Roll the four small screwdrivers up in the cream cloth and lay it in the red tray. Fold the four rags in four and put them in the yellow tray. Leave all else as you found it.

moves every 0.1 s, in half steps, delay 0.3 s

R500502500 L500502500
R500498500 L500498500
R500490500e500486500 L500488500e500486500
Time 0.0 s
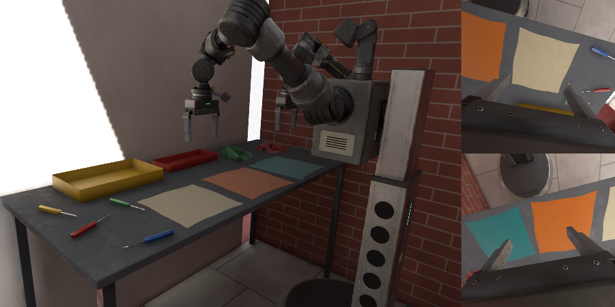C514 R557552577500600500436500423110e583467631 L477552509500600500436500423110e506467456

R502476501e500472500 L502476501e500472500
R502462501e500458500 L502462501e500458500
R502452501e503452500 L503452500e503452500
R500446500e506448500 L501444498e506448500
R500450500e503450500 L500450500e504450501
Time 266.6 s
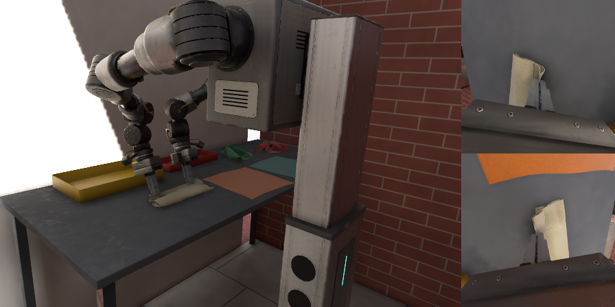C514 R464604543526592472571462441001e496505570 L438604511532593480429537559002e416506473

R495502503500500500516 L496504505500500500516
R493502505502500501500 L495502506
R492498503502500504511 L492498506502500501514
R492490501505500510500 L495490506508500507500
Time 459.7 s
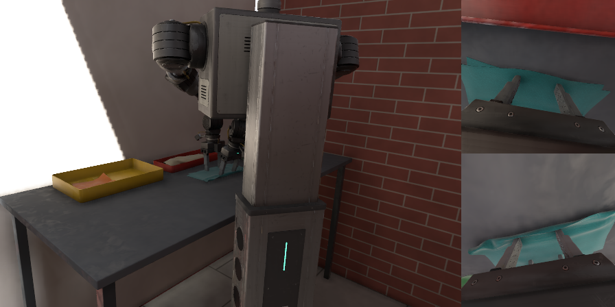C514 R499608591479596521430500429068e564514600 L483608607505600495570500572069e451503568

R500508500498500499494 L500510500500498500493
hold
L500508500498500499500
hold
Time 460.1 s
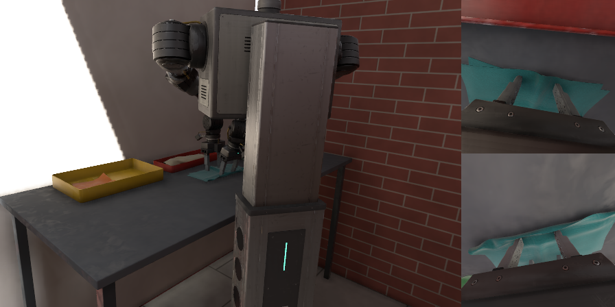C514 R498608591479596521430500429057e564514600 L483608607505600496570500571057e451504568

R500510500500500500493 L500510500498500499494
hold
hold
R502508501 L498508499
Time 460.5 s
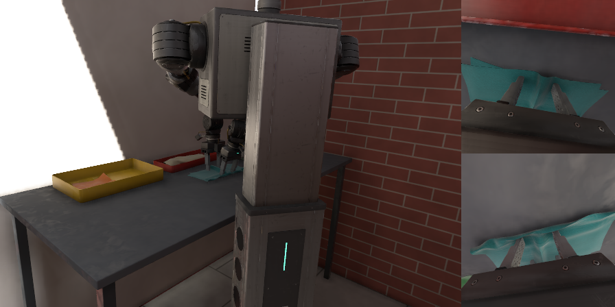C514 R498608591479596520430500429057e564514600 L483608607505600495570500571057e451504568

R502508501500500500494 L498508499500500500493
L500510500
R500510500
L500508500
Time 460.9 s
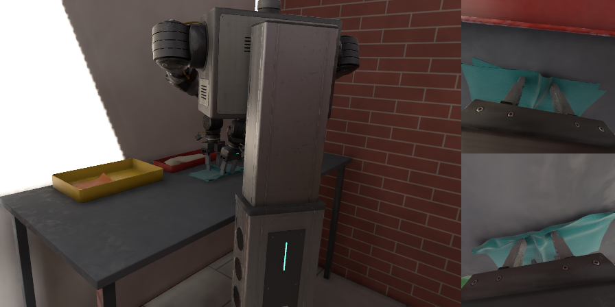C514 R498608591479596521430500429045e564514600 L483608607505600495570500571045e451504568

R500510500498500499493 L500508500498500499494
L500510500
hold
R502508501
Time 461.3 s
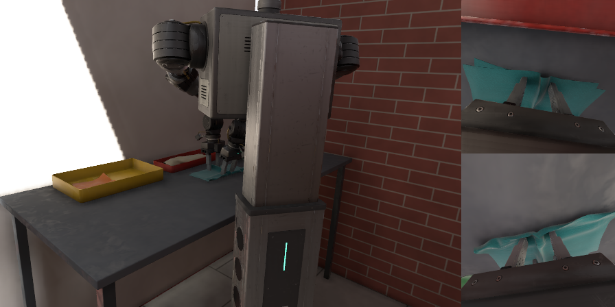C514 R498608591479595521430500429038e564514600 L483608607505600496570500571039e451504568

R502508501500500500493 L500508500500500500493
hold
R500510500 L500510500
hold
R500510500498500499494 L500508500500500500493
